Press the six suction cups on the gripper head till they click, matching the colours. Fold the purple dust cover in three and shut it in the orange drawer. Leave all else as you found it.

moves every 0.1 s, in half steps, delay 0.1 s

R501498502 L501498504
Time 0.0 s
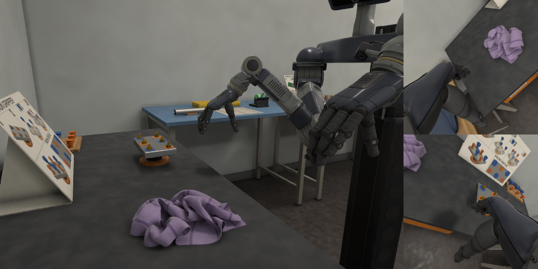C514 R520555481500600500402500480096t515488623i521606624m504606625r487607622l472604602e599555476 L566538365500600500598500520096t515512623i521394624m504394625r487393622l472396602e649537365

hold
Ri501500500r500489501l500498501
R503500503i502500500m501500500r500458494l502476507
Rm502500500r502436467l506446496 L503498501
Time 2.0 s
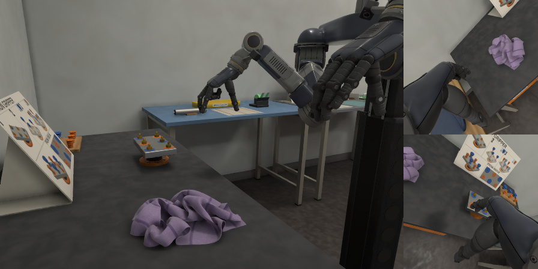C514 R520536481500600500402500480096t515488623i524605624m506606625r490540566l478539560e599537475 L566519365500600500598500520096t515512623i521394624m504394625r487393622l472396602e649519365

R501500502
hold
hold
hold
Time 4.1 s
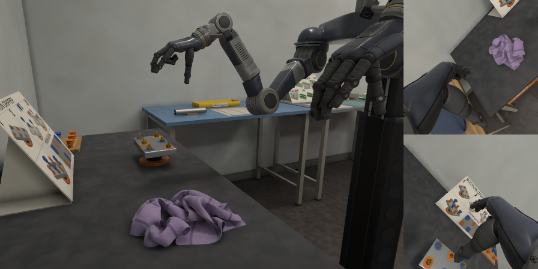C514 R480509474463593496424467443096t515488623i524605624m506606625r490540566l478539560e558533502 L566519365500600500598500520096t515512623i521394624m504394625r487393622l472396602e650518365

R450532550509488497500e455492599
R452544562509490490500e464492600
R456554573508494486500e473490601
R462558584505498485500e483490600
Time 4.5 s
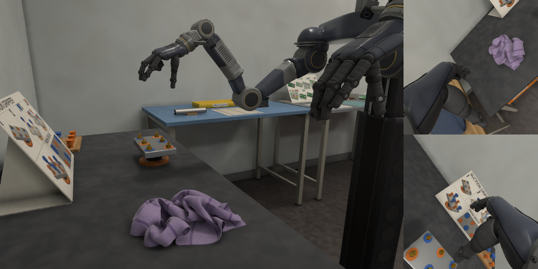C514 R469516484467594500429475434096t515488623i524605624m506606625r490540566l478539560e548532523 L566519365500600500598500520096t515512623i521394624m504394625r487393622l472396602e650518365

R470564594502500482500e493492596
R477566600499504481500e499492592
R484564602499506481500e504490586
R489560600498508482500e509490578
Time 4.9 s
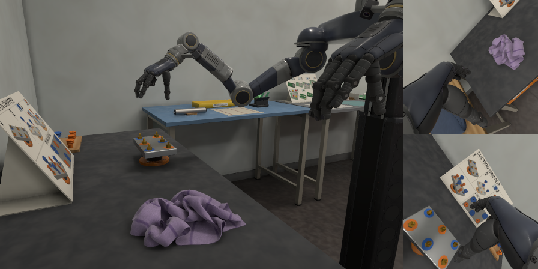C514 R462530504479598503426487434096t515488623i524605624m506606625r490540566l478539560e546530545 L566519365500600500598500520096t515512623i521394624m504394625r487393622l472396602e650518365

R496554595496510484500e511490571
R501548589496510484500e514490561
R503542580497510486500e513492548
R505534566496508489500e512494538
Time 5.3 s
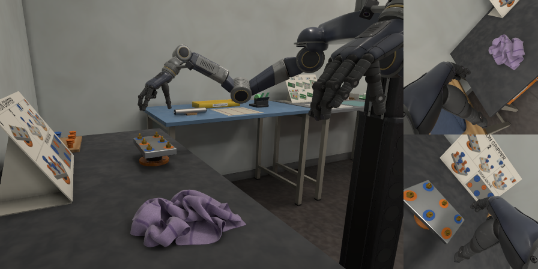C514 R460542524493600502421496439096t515488623i524605624m506606625r490540566l478539560e548528561 L566519365500600500598500520096t515512623i521394624m504394625r487393622l472396602e650518365

R507526553497506492500e511496530
R505516538498506494500e508496521
R505508519e503496509
R503502508
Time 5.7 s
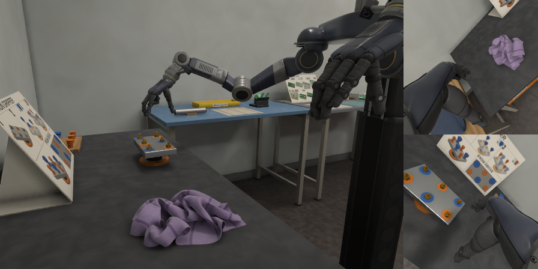C514 R461549536500600500418500443096t515488623i524605624m506606625r490540566l478539560e551527568 L566519365500600500598500520096t515512623i521394624m504394625r487393622l472396602e650518365

hold
hold
hold
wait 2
R504496501
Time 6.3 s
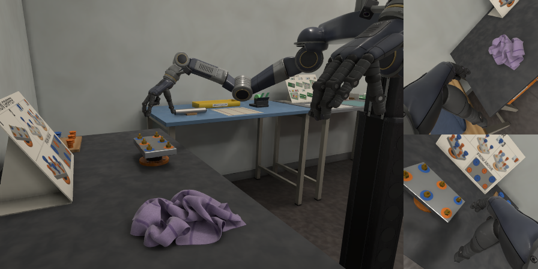C514 R461549537500600500417500444096t515488623i524605624m506606625r490540566l478539560e551527568 L566519365500600500598500520096t515512623i521394624m504394625r487393622l472396602e650518365

hold
hold
hold
B501499501
B503494502
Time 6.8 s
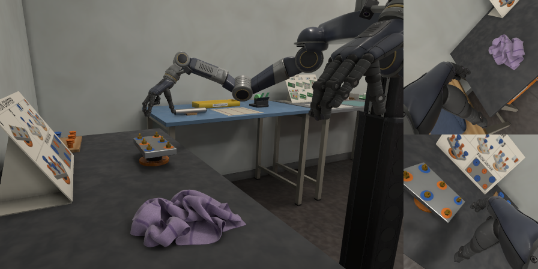C514 R462549537500600500417500444096t515488623i524605624m506606625r490540566l478539560e551527568 L566519365500600500598500520096t515512623i521394624m504394625r487393622l472396602e650518365

B506488504
R500502506 B510482507
B514476510
B517470512
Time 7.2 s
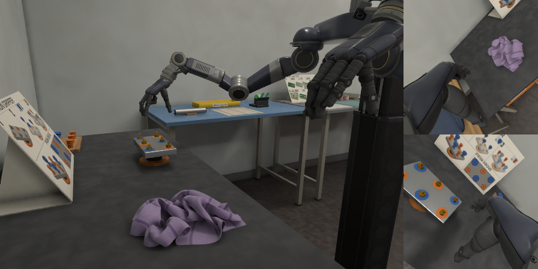C514 R457549539500600500418500442096t515488623i524605624m506606625r490540566l478539560e547527571 L564519369500600500598500521096t515512623i521394624m504394625r487393622l472396602e648518369

B520465514
B523460516
B526455518
B528451519
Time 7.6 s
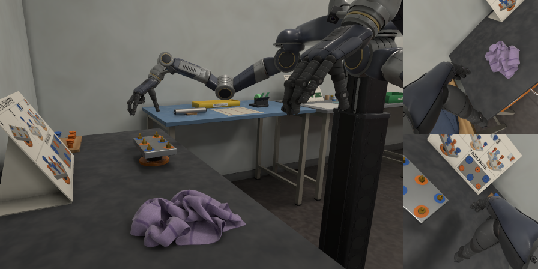C514 R442549544500600500421500439096t515488623i524605624m506606625r490540566l478539560e532527580 L557519379500600500597500526096t515512623i521394624m504394625r487393622l472396602e641518382

B530448520
B532445522
B534442523
B535440524
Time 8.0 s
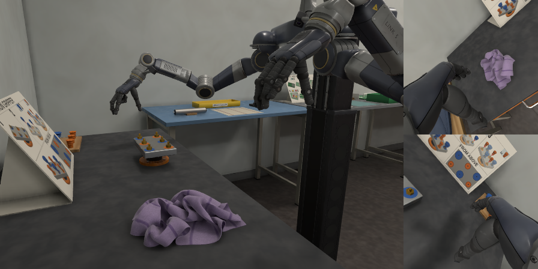C514 R421549552500600500425500434096t515488623i524605624m506606625r490540566l478539560e509527593 L546519394500600500595500532096t515512623i521394624m504394625r487393622l472396602e631518402

B535439525
B536438525
B536438524
B536439524
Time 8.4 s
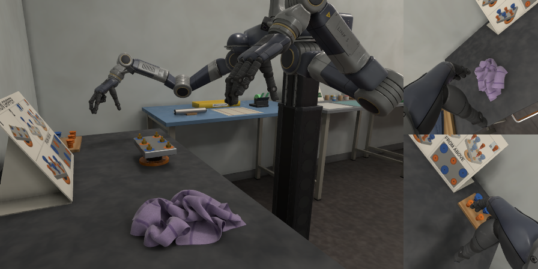C514 R396549558500600500430500428096t515488623i524605624m506606625r490540566l478539560e481527605 L532519410500600500592500539096t515512623i521394624m504394625r487393622l472396602e616518424

B535440524
B534442523
B532444522
B530447521
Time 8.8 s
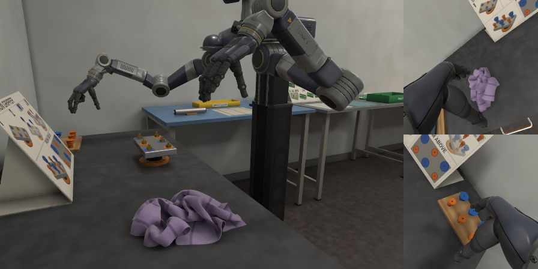C514 R371549562500600500436500423096t515488623i524605624m506606625r490540566l478539560e452527616 L517519425500600500589500545096t515512623i521394624m504394625r487393622l472396602e601518445

B528451520
B526455518
B524459516
B521464515
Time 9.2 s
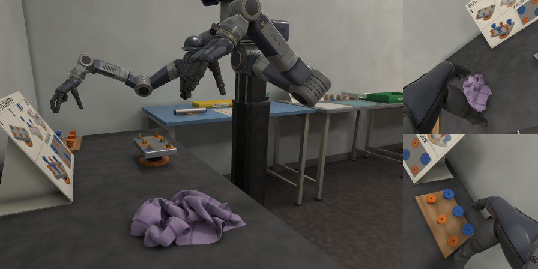C514 R351549565500600500440500420096t515488623i524605624m506606625r490540566l478539560e428527623 L505519436500600500586500551096t515512623i521394624m504394625r487393622l472396602e587518462

B518469513
B514475510
B510481507
B507487505
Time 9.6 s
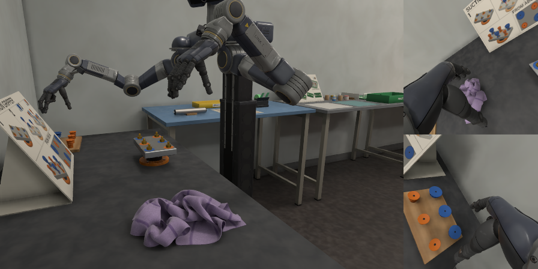C514 R338549565500600500443500418096t515488623i524605624m506606625r490540566l478539560e412527626 L497519442500600500584500554096t515512623i521394624m504394625r487393622l472396602e577518471

B504493503
hold
hold
hold
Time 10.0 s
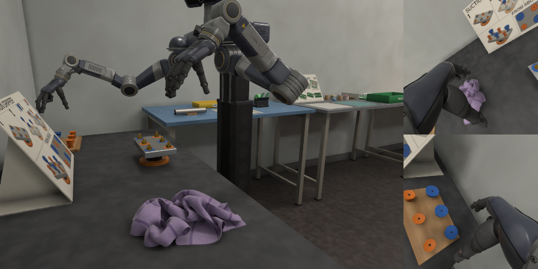C514 R336549565500600500444500417096t515488623i524605624m506606625r490540566l478539560e408527627 L496519443500600500584500554096t515512623i521394624m504394625r487393622l472396602e575518474

hold
hold
R497524503t500504501i500493501m500496500
R496546501t500512501i500485501m500488500
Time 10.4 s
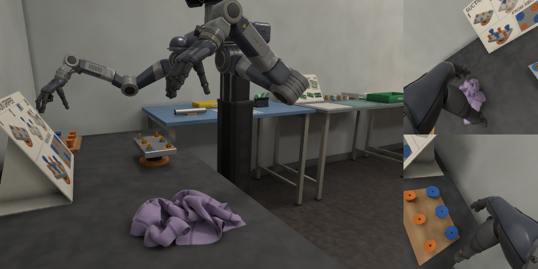C514 R336549565500600500444500417096t515488623i524605624m506606625r490540566l478539560e408527627 L496519443500600500584500554096t515512623i521394624m504394625r487393622l472396602e575518474

R496562499t500511501i500486501m500488500
R496564499t500513500i500489500m500488500
R496556501t500512500i500496500m500488500
R496538501t500506500i500496500m500495500
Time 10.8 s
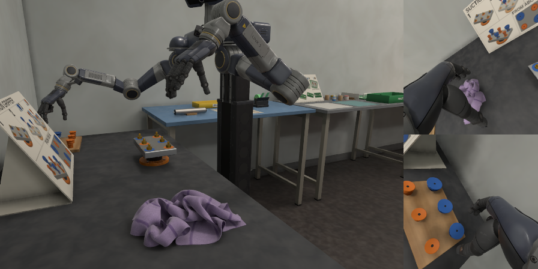C514 R335563565500600500444500417073t515502624i524589626m506592625r490540566l478539560e411532626 L496519443500600500584500554096t515512623i521394624m504394625r487393622l472396602e575518474

R498518501t500505500i500496500m500495500
Rt500504500i500499500m500499500
Rt500511500i500496500m500495500r500500498l501500498
R503502503t500504500i500498500m500498500r500499500l501500500
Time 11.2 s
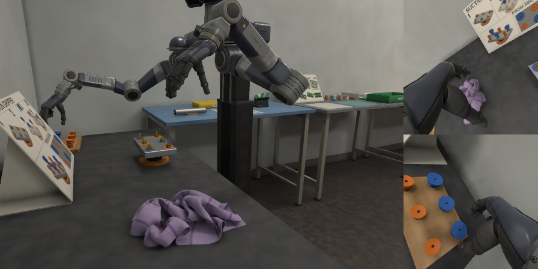C514 R335567564500600500444500417061t515510624i524585626m506586625r490540566l478539560e412534625 L496519443500600500584500554096t515512623i521394624m504394625r487393622l472396602e575518474

R501516504t500498500i500499500r500500501
R501530502r500500501l500500501
R503542501
R503546501
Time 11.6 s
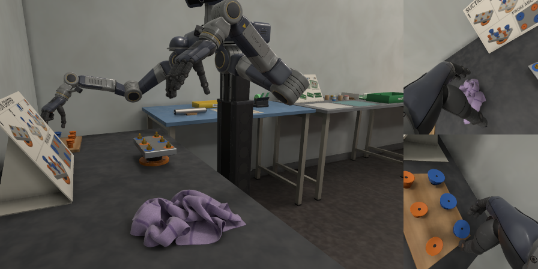C514 R335571564500600500444500417059t515510624i524584626m506584625r490540566l479539560e412535625 L496519443500600500584500554096t515512623i521394624m504394625r487393622l472396602e575518474

R501538502
R501526502
R503512501
hold
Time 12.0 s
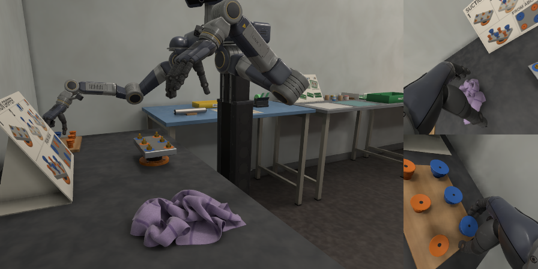C514 R335579565500600500444500417059t515510624i524584626m506584625r490540566l479539560e414538624 L496519443500600500584500554096t515512623i521394624m504394625r487393622l472396602e575518474

hold
Rt500505500i500496500m500496500
Rm500495500
Rt500505500i500495500m500495500
Rt500504500i500495500m500495500
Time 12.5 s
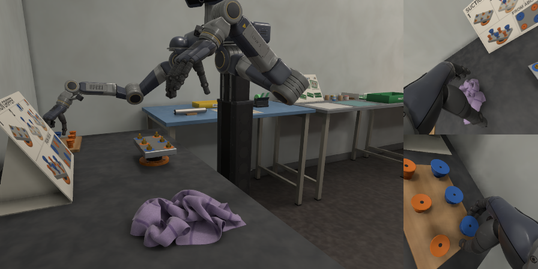C514 R335579564500600500444500417052t515513624i524581626m506580625r490540566l479539560e414538624 L496519443500600500584500554096t515512623i521394624m504394625r487393622l472396602e575518474

Rt500504500i500495500m500495500
Rt500504500i500495500m500495500
Rt500504500i500494500m500495500
Rt500504500i500494500m500495500
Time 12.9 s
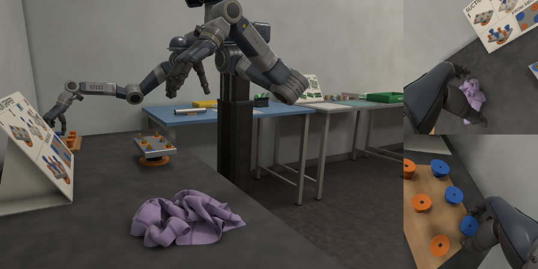C514 R335579564500600500444500417042t515518624i524575626m506574625r490540566l479539560e414538624 L496519443500600500584500554096t515512623i521394624m504394625r487393622l472396602e575518474

Rt500504500i500494500m500495500
Rt500504500i500494500m500495500
Rt500499500i500499500m500495500
Rm500495500
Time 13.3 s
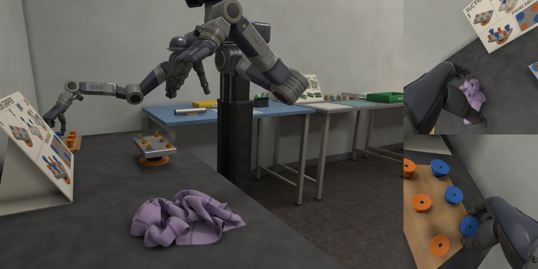C514 R335579564500600500444500417034t515520625i524569626m506569626r490540566l479539560e414538624 L496519443500600500584500554096t515512623i521394624m504394625r487393622l472396602e575518474

Rt500506499i500495499m500498499
Rt501516497i499491498m500496498r500500497l500500498
Rt501516497l501500497
Rt501516497i499491498m500494498r500500497
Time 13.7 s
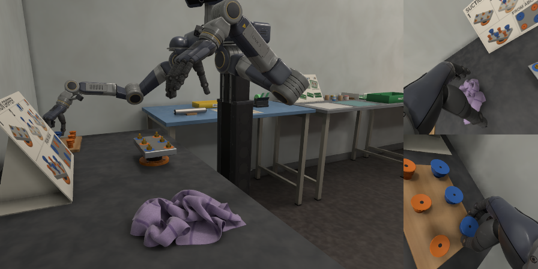C514 R335579564500600500444500417031t515522624i524568626m506567625r490540565l478539559e414538624 L496519443500600500584500554096t515512623i521394624m504394625r487393622l472396602e575518474

Rt501516497r500500497l501501497
Ri499489497m500492497r500500497
Rl500500498
Rr500500497l500500498
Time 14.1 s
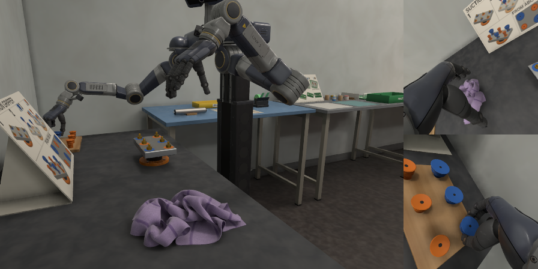C514 R335579564500600500444500417028t515524624i524567625m506566625r490540561l479540555e414538624 L496519443500600500584500554096t515512623i521394624m504394625r487393622l472396602e575518474

hold
Rm500494498r500501497l500501498
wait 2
R501476502t502514497r500501499l500501498
R504450501
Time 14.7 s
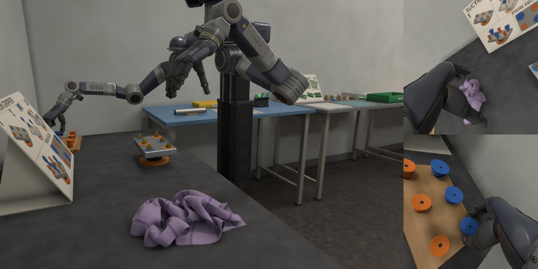C514 R335579564500600500444500417026t515524624i524566625m506565625r490541558l478541553e414538624 L496519443500600500584500554096t515512623i521394624m504394625r487393622l472396602e575518474

R523428494t503515496i498490498m500493498r500501499e490484514
R543418484
R561420474t502516496r499501499
R573434467t502518495i498489497m499493497
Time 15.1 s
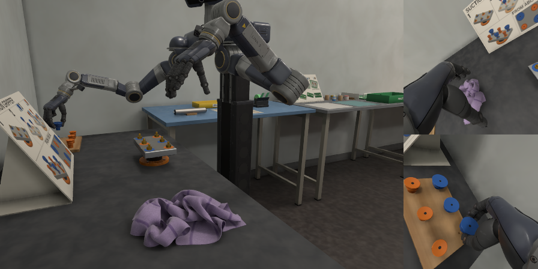C514 R339565562499600500444500417024t516525624i524566625m507564625r490542557l478541551e413536627 L496519443500600500584500554096t515512623i521394624m504394625r487393622l472396602e575518474

R584450463499498498500t502520494i498488496m499492497
R592464460t502521494i498487496m499491497r500501500
R595480457499496498500
R597490456m500492497
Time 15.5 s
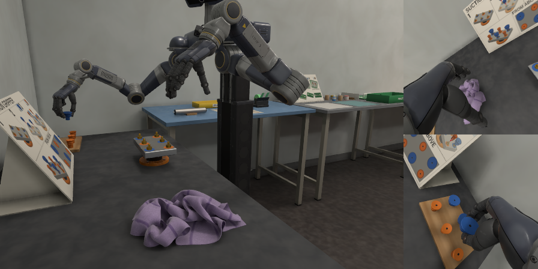C514 R357554554500600500444499417023t516526624i523565625m506563624r490542556l478542551e415540627 L496519443500600500584500554096t515512623i521394624m504394625r487393622l472396602e575518474

R598494458502496499500e511518490
R599496456502496499500e510514486
R597496456499496498500e511514479
R598496458499496498500e510514475
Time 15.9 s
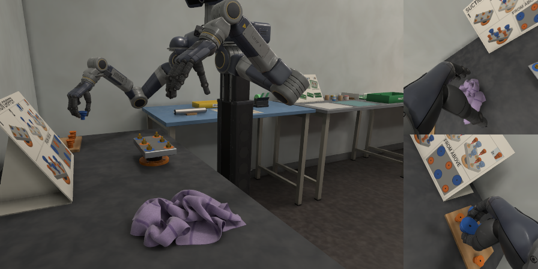C514 R378552544499600500447500415022t516527624i523564625m506563625r490543556l478542551e419544625 L496519443500600500584500554096t515512623i521394624m504394625r487393622l472396602e575518474

R598498458e509510471
R597498456500496500500
R597496456t501520494i499488496
R598496458499496498500
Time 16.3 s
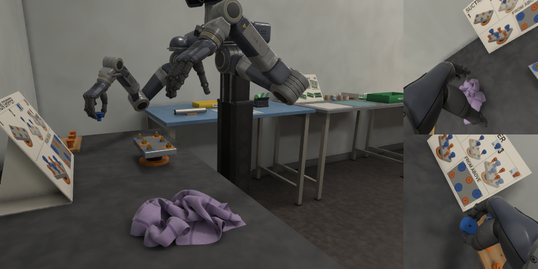C514 R400552535500600500449500414022t516527624i523564625m506563625r490543556l478542551e421547619 L496519443500600500584500554096t515512623i521394624m504394625r487393622l472396602e575518474

R598496458499496498500
R598496458500496500500
R598496458500496500500e502490446
R594496459499496498500
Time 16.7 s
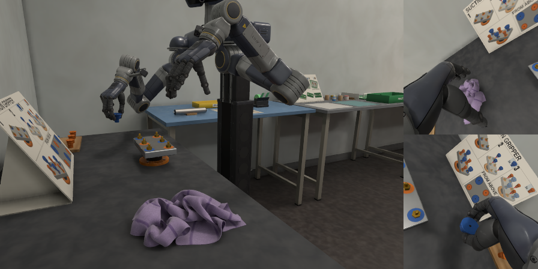C514 R421551525500600500451500413021t515527624i524564625m506563625r490543556l478542551e423547609 L496519443500600500584500554096t515512623i521394624m504394625r487393622l472396602e575518474

R581496464
R568498471500498500500
R550498480500498500500
R536498487
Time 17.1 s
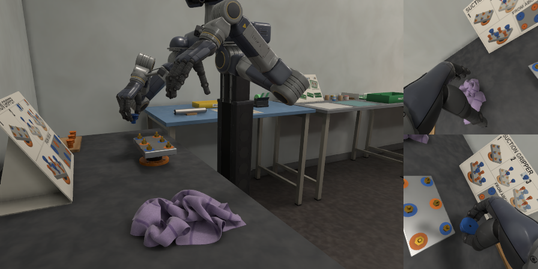C514 R439551516500600500453500412021t515527624i524564625m506563625r490543556l478542551e425545597 L496519443500600500584500554096t515512623i521394624m504394625r487393622l472396602e575518474

R518498496
hold
hold
R501500502
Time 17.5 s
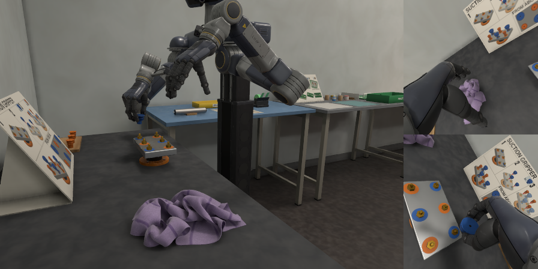C514 R444550514500600500453500412021t515527624i524564625m506563625r490543556l478542551e426545594 L496519443500600500584500554096t515512623i521394624m504394625r487393622l472396602e574518474

R501502502
R501514502496500499500
R499530504493500498500
R498538505493500498500
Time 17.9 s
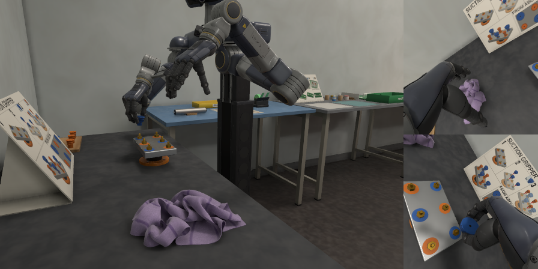C514 R444553514501600498453499412021t515527624i524564625m506563625r490543556l478542551e426546595 L496519443500600500584500554096t515512623i521394624m504394625r487393622l472396602e575518474

R499536504493500498500
R499528504e508516523
R501520504
R501514502
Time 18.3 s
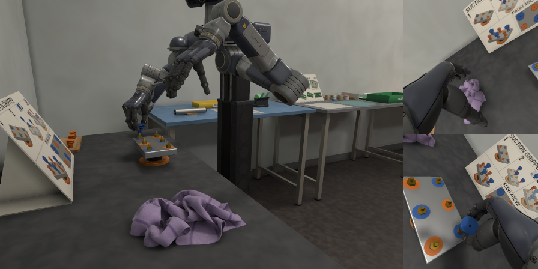C514 R444560514502600495453496412023t515526624i524565625m506564625r490543556l478542551e429552602 L496519443500600500584500554096t515512623i521394624m504394625r487393622l472396602e575518474

R501510502
hold
Rt502515497i498490498m500494498r500500499
Ri498490498
Rt502516496m500494498
R501500504t503520495i498487496m500493497
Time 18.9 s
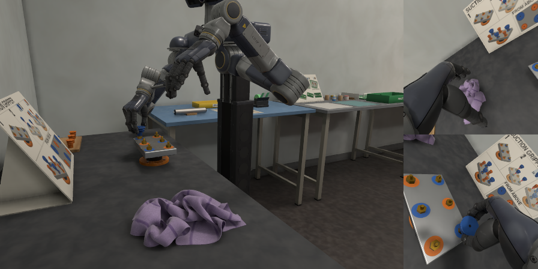C514 R443562514502600495453496412027t514523624i524567626m506565625r490543556l478542551e430553603 L496519443500600500584500554096t515512623i521394624m504394625r487393622l472396602e575518474

R501504504t503524493i498485495m500491496
R503510503t504525493m500490496
R503512503
R503514503t504528491i497483495m500489496
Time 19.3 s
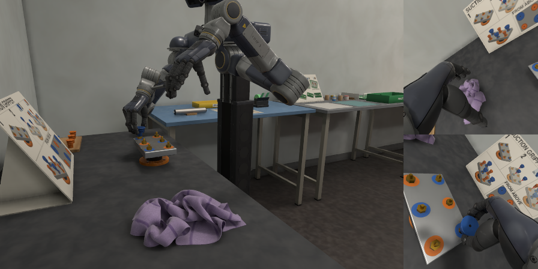C514 R443563514502600494453496412028t514523624i525567626m506565625r490543556l478542551e430553603 L496519443500600500584500554096t515512623i521394624m504394625r487393622l472396602e575518474

R503518501t505531489i497481494m499487495
R503520501t505534487i496479493m499486494
Rt504534488i497480494m499485494
Rm500485494
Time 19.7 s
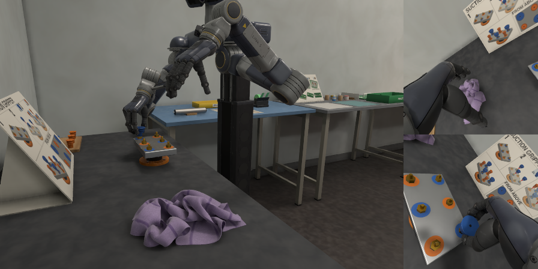C514 R443563514502600494453495412027t514524624i525567626m505565624r490543556l478542551e431554604 L497519443500600500584500554096t515512623i521394624m504394625r487393622l472396602e574518474

Rt505534488
hold
Rt504526492i497486496m500489496
R503512503t501509498i499495499m500496499
R503506503t500499500i500501500m500501500
